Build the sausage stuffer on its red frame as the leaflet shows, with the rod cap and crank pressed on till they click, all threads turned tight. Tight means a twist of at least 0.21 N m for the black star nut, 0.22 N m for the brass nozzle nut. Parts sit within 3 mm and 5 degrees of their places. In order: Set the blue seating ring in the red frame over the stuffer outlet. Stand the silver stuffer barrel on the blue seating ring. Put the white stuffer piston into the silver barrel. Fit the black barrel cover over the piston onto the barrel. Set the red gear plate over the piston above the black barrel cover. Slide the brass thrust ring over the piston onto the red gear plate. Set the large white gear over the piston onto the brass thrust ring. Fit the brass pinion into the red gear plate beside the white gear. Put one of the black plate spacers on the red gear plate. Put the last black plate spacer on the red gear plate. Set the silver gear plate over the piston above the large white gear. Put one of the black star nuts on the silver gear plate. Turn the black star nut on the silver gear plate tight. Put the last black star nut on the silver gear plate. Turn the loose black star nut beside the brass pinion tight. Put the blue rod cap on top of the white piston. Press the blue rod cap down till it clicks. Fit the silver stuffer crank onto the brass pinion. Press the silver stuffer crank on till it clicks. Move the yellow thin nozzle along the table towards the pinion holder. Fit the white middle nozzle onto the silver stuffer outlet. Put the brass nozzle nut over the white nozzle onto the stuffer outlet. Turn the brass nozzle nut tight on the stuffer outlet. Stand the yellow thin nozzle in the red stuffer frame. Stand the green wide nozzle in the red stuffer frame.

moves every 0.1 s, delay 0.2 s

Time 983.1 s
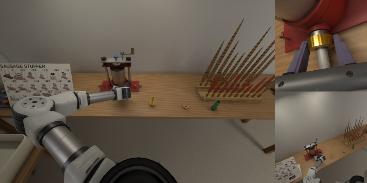C545 R465646398466562571587549499044e427570298

R503498500501500500510
R503498500501500500508
hold
hold
hold
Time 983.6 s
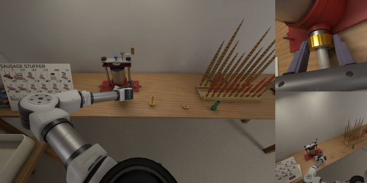C545 R465645398463560571584554499048e428570300

R500499500500500500500
hold
R500500501500500493500e496498494
R501501501500500483500
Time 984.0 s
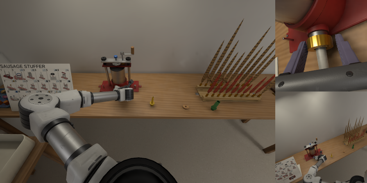C545 R465645398463560571584554499052e428570300

R500501500500500474500
R501501499500500467500
R502501500500501464500e481512466
R502500500500501463500
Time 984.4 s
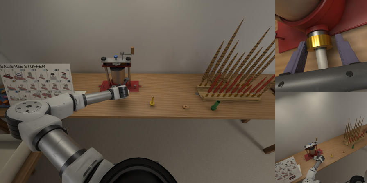C545 R466646398480568571596529499052e424571294

R502500500499501466500
R501500500499501470460
R501499500500500479460
R500499500501500490460
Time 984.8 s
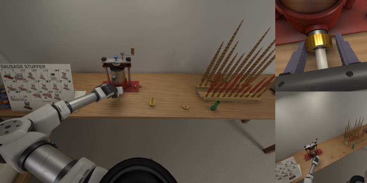C545 R467646398516569570598479498052e417576281

hold
R503500500500501501490
R502501500500501510490
R502501500500501524490e505496513
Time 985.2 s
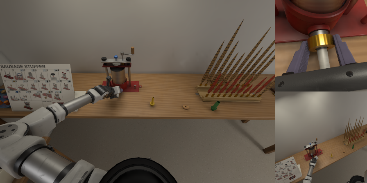C545 R466646398525566571594466499044e416577279

R501501500500500537500
R501501500500500544500e518485537
R501500500500500544500
R501499500500500540500
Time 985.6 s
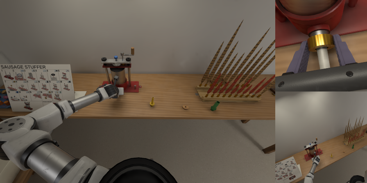C545 R466646398493570571599512499044e420574287

R502497500501500529500
R503496500501500515500
hold
hold
